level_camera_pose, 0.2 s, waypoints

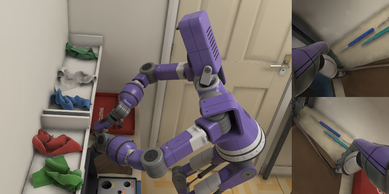R -123 1283 1334, 1 100 0, -100 1 -3, 0, tips 14 38 126, 23 49 125, 4 51 126, -13 47 121. L -179 1280 1134, 0 100 0, 100 0 2, 0, tips 14 -39 125, 19 -51 125, 3 -47 125, -12 -47 121. Base. Camera 1305, 6 59 80, 100 -9 0
R469821584501600500400501497000t500500500i500500500m500500500r500500500 L455820533500600500600500502000t500500500i500500500m500500500r500500500 B500500500

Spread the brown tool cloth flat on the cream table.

Rt504522492i497489496m500494497 Lt503482493i501513494m501506497
